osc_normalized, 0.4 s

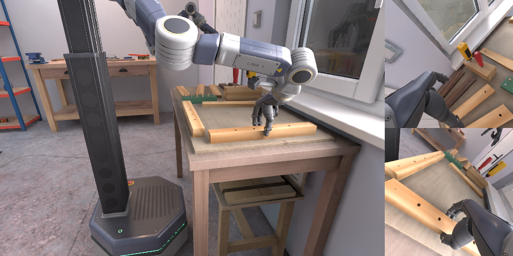R 488 -350 800, 0 0 -100, -1 100 0, 35, tips 15 21 124, 23 71 125, 6 71 125, -10 43 56, -22 42 51. L 473 309 1033, 0 0 -100, -97 26 0, 96, tips 15 12 123, 23 -106 124, 6 -106 125, -10 -40 67, -22 -38 62. Base. Camera 174 -923 1065, 13 91 -39, 99 -15 -2

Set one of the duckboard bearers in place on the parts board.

[-0.001, -0.001, -0.004, 0.000, 0.000, 0.000, 0.19, -0.008, -0.131, 0.027, 0.005, 0.069, 0.011, 0.003, 0.066, 0.017, 0.000, 0.000, 0.000, 0.000, 0.000, 0.000, 0.000, 0.000, 0.000, 0.000, 0.000, 0.000, -0.51, 0.001, -0.101, 0.008, 0.007, 0.117, 0.007, 0.002, 0.103, 0.000, 0.001, 0.001, -0.006, 0.004, -0.005, -0.014, 0.000, 0.000, 0.000]
